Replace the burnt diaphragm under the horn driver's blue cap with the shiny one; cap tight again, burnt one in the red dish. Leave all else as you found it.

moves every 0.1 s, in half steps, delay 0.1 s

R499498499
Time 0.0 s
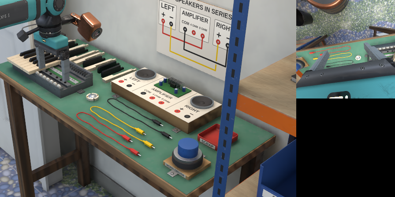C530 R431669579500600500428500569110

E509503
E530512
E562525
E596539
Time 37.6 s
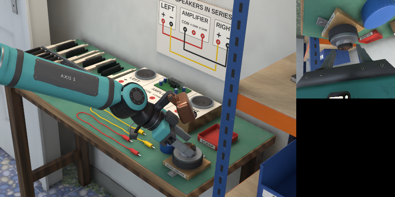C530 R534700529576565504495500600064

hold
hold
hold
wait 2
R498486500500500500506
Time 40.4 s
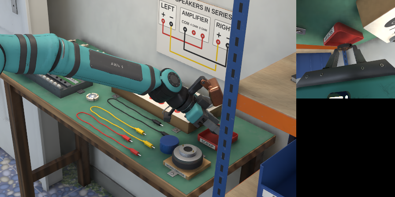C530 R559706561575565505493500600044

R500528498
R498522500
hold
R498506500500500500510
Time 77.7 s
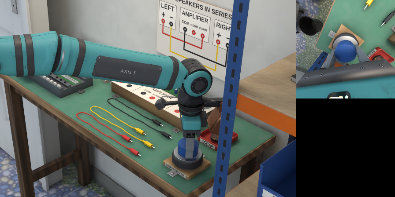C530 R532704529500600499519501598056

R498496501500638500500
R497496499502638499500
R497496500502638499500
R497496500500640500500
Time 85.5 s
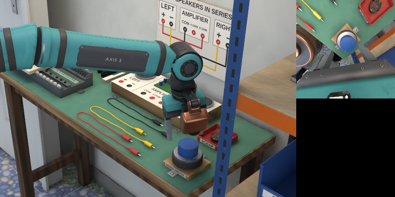C530 R528690528511599503594488531079

R442470482483396444500
R441470482477396441500
R441468482469400438500
R439468483463404436500
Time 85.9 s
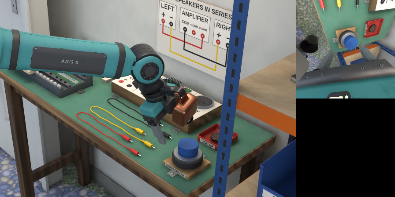C530 R519685525538592511552469580079

R438468482458410435500
R443468482455418436500
R453474485459436448500
R465480489469454461500
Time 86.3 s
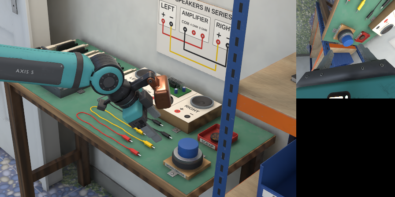C530 R509680522562576519492482598079

R479488494482474478500
hold
hold
hold
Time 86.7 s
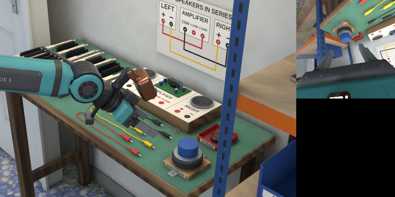C530 R505677521570568522470500595079

R498498499500500500500
hold
hold
hold
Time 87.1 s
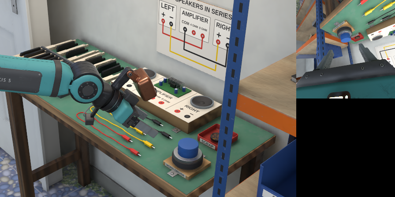C530 R505677521570568522469500595079

hold
hold
hold
hold
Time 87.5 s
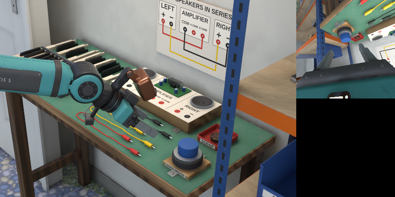C530 R505677521570568522469500595079

done
